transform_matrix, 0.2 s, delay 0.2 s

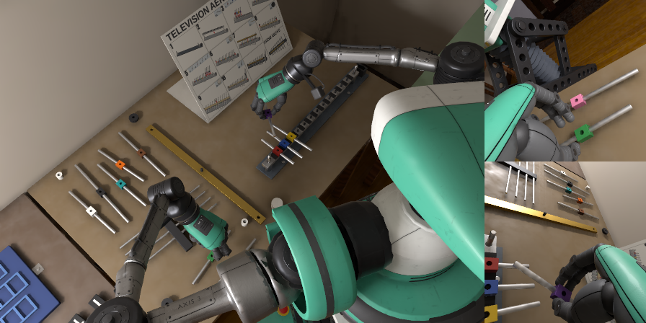R 515 69 902, 1 3 -100, 8 100 3, 13, tips 15 34 123, 23 62 125, 6 62 125, -10 41 57, -21 40 52. L 206 340 850, -1 -2 -100, 77 64 -2, 27, tips 15 -26 125, 24 -68 126, 6 -68 125, -10 -40 66, -21 -39 59. Base. Camera -100 360 1835, 46 -16 -87, -33 -95 0
right matrix: -0.996 0.084 0.005 0.515 0.084 0.996 0.031 0.069 -0.003 0.031 -1.000 0.902; gripper: 0.013; thumb: 0.015 0.034 0.123; index: 0.023 0.062 0.125; middle: 0.006 0.062 0.125; ring: -0.010 0.041 0.057; little: -0.021 0.040 0.052
left matrix: -0.637 0.771 -0.013 0.206 0.771 0.636 -0.019 0.340 -0.006 -0.022 -1.000 0.850; gripper: 0.027; thumb: 0.015 -0.026 0.125; index: 0.024 -0.068 0.126; middle: 0.006 -0.068 0.125; ring: -0.010 -0.040 0.066; little: -0.021 -0.039 0.059
base: 0.000 0.000 0.000

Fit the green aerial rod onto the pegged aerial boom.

right matrix: -0.906 -0.422 -0.017 0.477 -0.422 0.906 0.030 0.017 0.002 0.035 -0.999 0.894; gripper: 0.000; thumb: 0.017 0.048 0.119; index: 0.022 0.055 0.123; middle: 0.006 0.056 0.122; ring: -0.010 0.043 0.055; little: -0.021 0.041 0.051
left matrix: -0.634 0.773 -0.021 0.198 0.773 0.634 -0.016 0.341 0.001 -0.026 -1.000 0.839; thumb: 0.015 -0.026 0.124; ring: -0.010 -0.041 0.066
